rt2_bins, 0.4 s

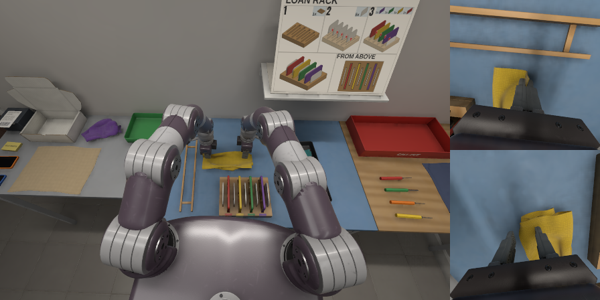R 552 -53 828, 0 1 -100, -100 0 0, 42. L 520 131 825, -3 0 -100, 100 -1 -3, 3. Base. Head 5 57. Camera 14 6 1678, 54 4 -84, 8 -100 0

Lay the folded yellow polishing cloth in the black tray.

0 127 128 141 127 139 128 142 128 128 128 128 128 128 255 128 128 128 128 128
